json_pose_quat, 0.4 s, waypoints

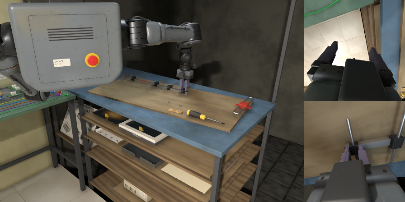R 405 -680 52, 0 0 -100, 87 49 0, 25. L 568 13 91, 0 0 -100, 0 -100 0, 94. Base. Camera -904 48 568, 86 -33 -38, -36 -93 0
{"right": {"position": [0.405, -0.680, 0.052], "rotation": [0.000, 0.507, 0.862, -0.001], "gripper": 0.025}, "left": {"position": [0.568, 0.013, 0.091], "rotation": [0.000, -1.000, 0.000, 0.000], "gripper": 0.094}, "base": [0.000, 0.000, 0.000]}

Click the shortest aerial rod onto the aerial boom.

{"right": {"position": [0.405, -0.680, 0.057], "rotation": [0.001, 0.506, 0.862, -0.002], "gripper": 0.000}}
